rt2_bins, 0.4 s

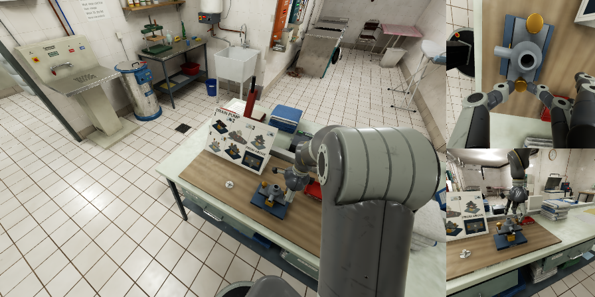R 502 269 150, 0 0 -100, 94 35 0, 20, tips 0 -23 175, 30 110 168, 0 20 178, -30 111 168. Camera -2 212 874, 50 48 -72, 69 -72 0

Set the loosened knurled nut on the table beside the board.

0 127 128 130 128 128 206 246 128 128 128 128 120 132 128 128 128 128 120 132
